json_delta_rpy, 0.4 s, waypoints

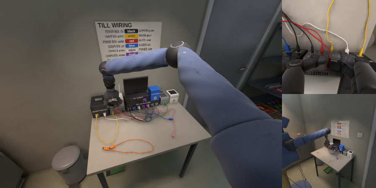R 913 -25 908, 14 1 -99, 0 100 1, 2, tips 0 -14 159, 15 9 160, -15 12 161. Base. Head -17 32. Camera 141 -30 1501, 81 -25 -54, -29 -96 0

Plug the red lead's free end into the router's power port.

{"arm": {"position": {"x": -0.2, "y": -0.5, "z": -0.2}, "rotation": {"roll": 0.0, "pitch": -0.3, "yaw": -0.2}, "grip": 0.02, "thumb": {"thumb_x": 0.0, "thumb_y": -4.0, "thumb_z": -1.0}, "index": {"index_x": 0.0, "index_y": 7.0, "index_z": 0.0}, "middle": {"middle_x": 0.0, "middle_y": 4.1, "middle_z": -2.0}}, "base": {"forward": 0.2, "left": 0.0, "turn_left": 0.0}}
